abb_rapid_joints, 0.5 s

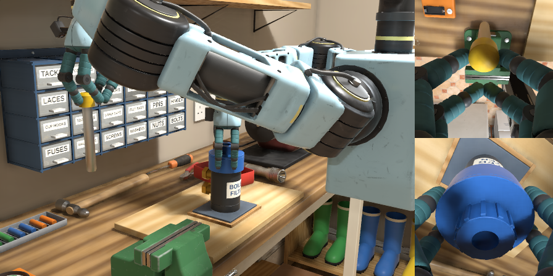R joints 98 31 -94 106 -84 88 132, 431 -68 158, 0 0 -100, -54 84 0, 70, tips 19 -42 131, 19 44 131, -19 44 131, -19 -42 131. L joints 125 56 -99 89 -70 110 -51, 467 303 350, 0 -1 -100, 5 -100 1, 22, tips 19 19 130, 19 -19 131, -19 -6 127, -19 6 127. Torso joints 730. Base. Camera -144 830 474, 56 -79 -24, -82 -58 1
T_ROB_R: MoveAbsJ [97.6,31.2,-94.4,106.0,-84.0,87.6,131.8], vmax, fine, tool0;
T_ROB_R: g_MoveTo 69.7;
T_ROB_R: Set_thumb [19.2,-41.8,130.5];
T_ROB_R: Set_index [18.6,44.2,131.2];
T_ROB_R: Set_middle [-18.6,44.2,131.1];
T_ROB_R: Set_ring [-18.6,-42.3,131.2];
T_ROB_L: MoveAbsJ [125.4,55.7,-99.1,89.3,-69.8,110.0,-51.3], vmax, fine, tool0;
T_ROB_L: g_MoveTo 21.6;
T_ROB_L: Set_thumb [18.9,18.8,130.5];
T_ROB_L: Set_index [18.6,-19.0,131.1];
T_ROB_L: Set_middle [-18.6,-6.3,126.7];
T_ROB_L: Set_ring [-18.6,5.9,126.8];
Set_torso [729.6];
Set_base [0.0,0.0,0.0];

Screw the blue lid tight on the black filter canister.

T_ROB_R: MoveAbsJ [96.8,31.2,-93.6,106.0,-84.4,88.2,107.9], vmax, fine, tool0;
T_ROB_R: g_MoveTo 89.2;
T_ROB_R: Set_thumb [18.3,-52.6,130.5];
T_ROB_R: Set_index [18.6,53.0,131.2];
T_ROB_R: Set_middle [-18.6,53.0,131.1];
T_ROB_R: Set_ring [-18.6,-52.4,131.1];
T_ROB_L: MoveAbsJ [125.5,55.6,-99.1,89.2,-69.8,110.0,-51.3], vmax, fine, tool0;
T_ROB_L: g_MoveTo 6.8;
T_ROB_L: Set_thumb [18.9,5.9,125.6];
T_ROB_L: Set_index [16.6,1.1,123.1];
T_ROB_L: Set_middle [-18.6,-0.5,124.1];
T_ROB_L: Set_ring [-18.6,-0.2,123.7];
Set_base [0.1,0.1,0.0];
